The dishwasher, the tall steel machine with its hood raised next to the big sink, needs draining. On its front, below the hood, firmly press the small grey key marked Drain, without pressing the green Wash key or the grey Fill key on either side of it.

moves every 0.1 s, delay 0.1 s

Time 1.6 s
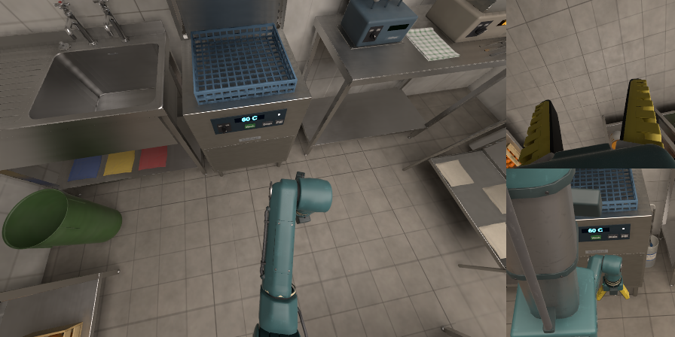C567 R531651271500600500598500517092e509604201

hold
B505500500
B516500500
B532500500
B546500500
B555500500
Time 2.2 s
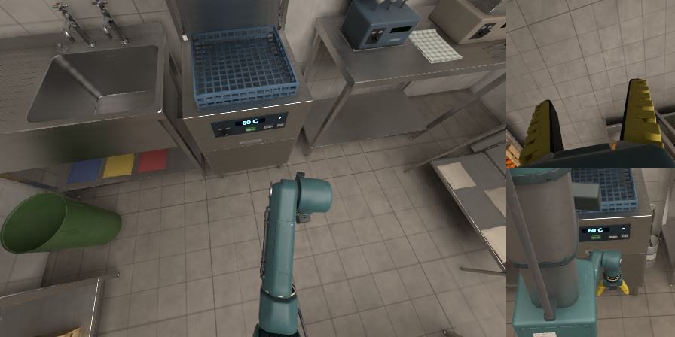C567 R531651271500600500598500517092e508604201

B558501500
B555501500
B546500499
B533500499
B517500500
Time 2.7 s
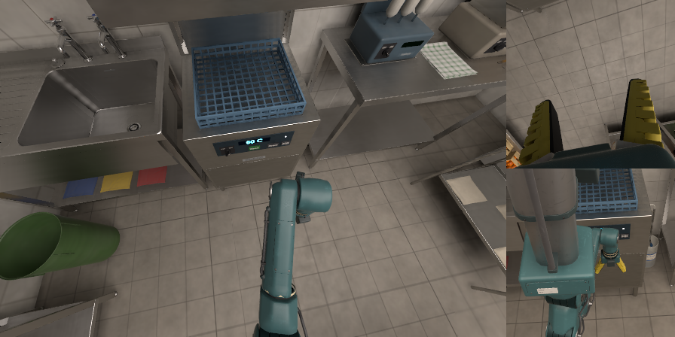C567 R531651272500600500598500517092e508604201

hold
hold
hold
hold
hold
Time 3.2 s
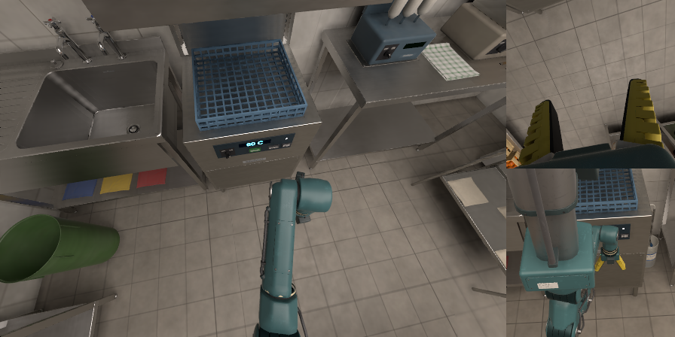C567 R531651271500600500598500517092e509604201

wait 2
R500503500e500503500
R500509500e500509500
R500515500e500516500
R500520500e500520500
R500525500e500522499
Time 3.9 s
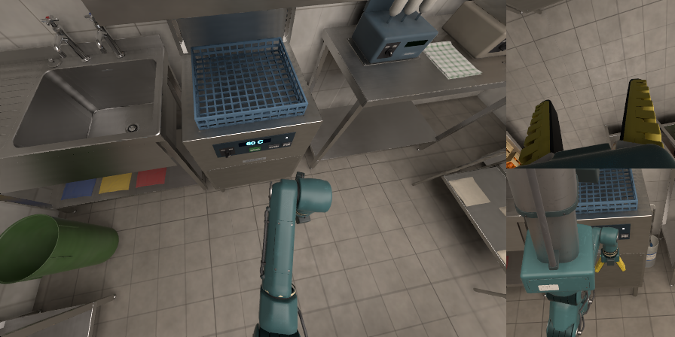C567 R531651271500600500598500517092e509606201

R500526500e500522499
R500523500e500522500
R500522500e500522500
R500522500e500522500
R500522500e500522500
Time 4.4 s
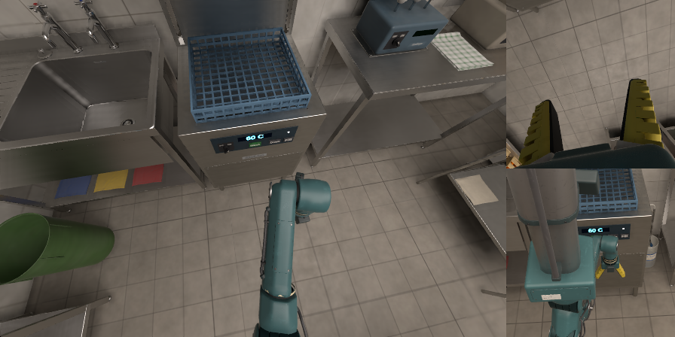C567 R531652271500600500598500517092e508606201

R500522500e500522500
R500522500e500522500
R500521500e500521500
R500519500e500520500
R500519500e500520500
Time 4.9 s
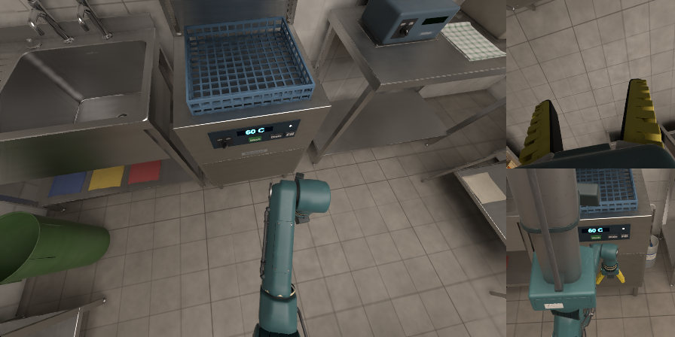C567 R531653271500600500598500517092e508605201

R500521500e500520500
R500520500e500520500
R500519500e500520500
R500519500e500520500
R500518500e500519500
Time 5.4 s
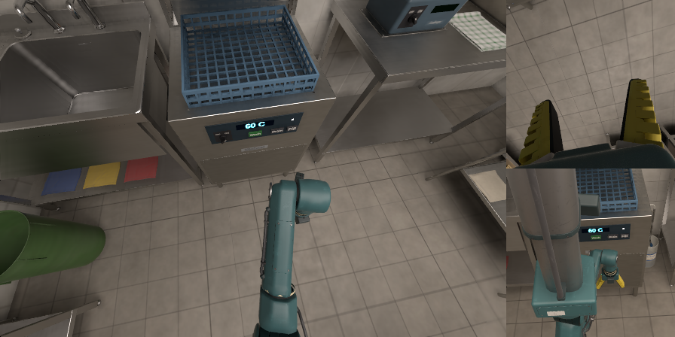C567 R531652271500600500598500517092e508606201

R500514500e500517500
R500509500e500513500
hold
hold
hold
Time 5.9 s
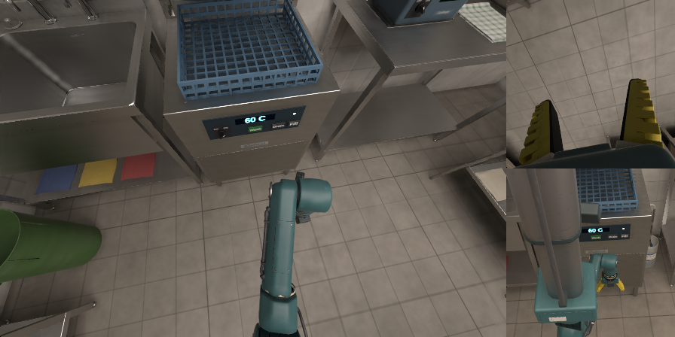C567 R531651271500600500598500517092e509605201

hold
hold
R500499507504500501460
R500498515509500502460
R500496524514500502460
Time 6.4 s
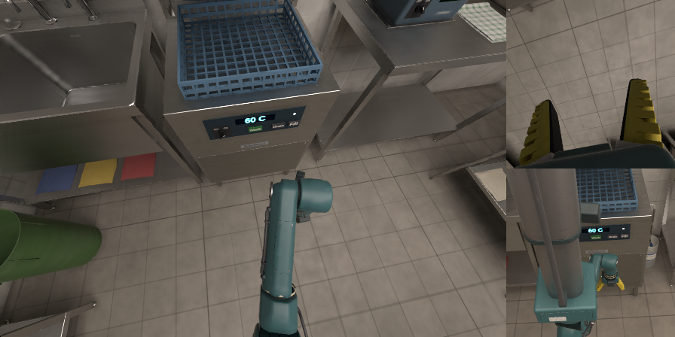C567 R531651274499600506598500517086e509605201

R500495530517500503460
R499495534519500503460
R500494535520500503460
R500494535520500503460
R500494535520500504466
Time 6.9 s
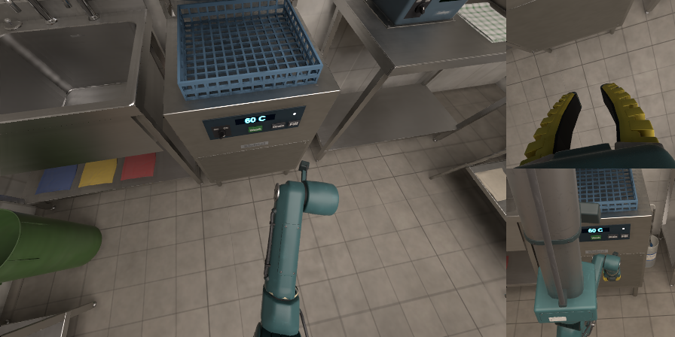C567 R530648292493592538598500518020e509607200

R500494535521500504500
R500493534521501503500
R500493533521501503500
R499493534521500503500
R500493534520500503500
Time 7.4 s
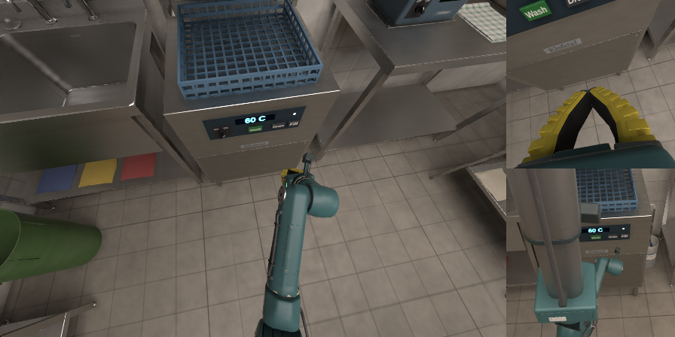C567 R530645310488572568598500517000e510610201

R500493534520500503500
R500493534521500504500
R500494534521500504500
R500493533520500503500
R500493532520500503500
